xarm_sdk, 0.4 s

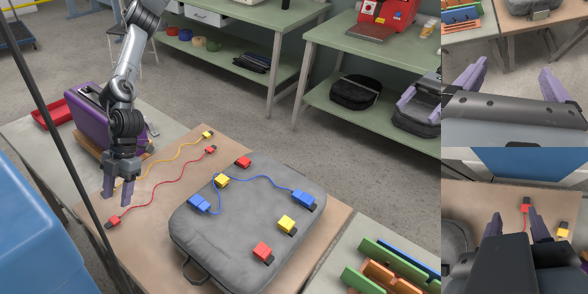R 493 -477 111, 44 -18 -88, -38 -92 -1, 50. L 186 382 220, 46 -60 -66, -85 -50 -13, 94. Base. Camera 982 -167 747, -74 -5 -67, -7 100 0
right.set_servo_cartesian([493.3, -477.1, 111.3, -179.6, -28.5, -22.5])
right.set_gripper_position(451)
left.set_servo_cartesian([186.2, 381.6, 219.9, -168.5, -48.0, -68.0])
left.set_gripper_position(850)
base.move(0.0, 0.0, 0.0)

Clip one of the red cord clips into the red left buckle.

right.set_servo_cartesian([490.9, -500.8, 73.9, -180.1, -31.0, -35.4])
left.set_servo_cartesian([186.0, 381.7, 219.9, -168.6, -48.0, -68.0])
base.move(-0.1, -0.1, 0.0)
